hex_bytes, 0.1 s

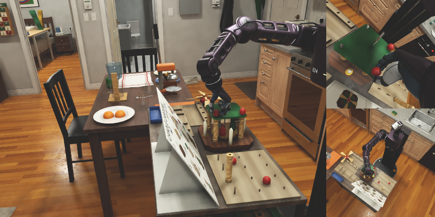R 194 451 959, -27 96 -2, 96 27 7, 24, tips 15 20 104, 21 57 106, 5 56 105, -8 36 47, -18 35 43. Base. Camera 617, -2 40 91, 100 5 0

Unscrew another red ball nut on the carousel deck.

8008008008068BEAA78CF7F17F98007F88027F38008008008007E68337FC7E6831800800800
